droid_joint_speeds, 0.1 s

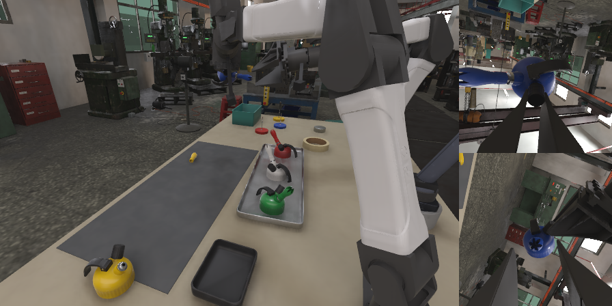R joints 32 -18 124 -3 108 62, 432 -89 273, 95 23 -21, 4 55 83, 50. L joints 30 25 68 13 59 -11, 521 -63 288, 45 -86 -24, 89 46 4, 18. Camera 178 583 363, 41 -81 -43, -89 -46 1

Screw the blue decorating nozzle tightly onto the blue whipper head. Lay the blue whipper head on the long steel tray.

[0.69, 0.53, -0.95, 0.90, 1.48, -1.26, 0.34, 0.00, 0.00, 0.00, 0.00, 0.00, 0.00, 0.90]
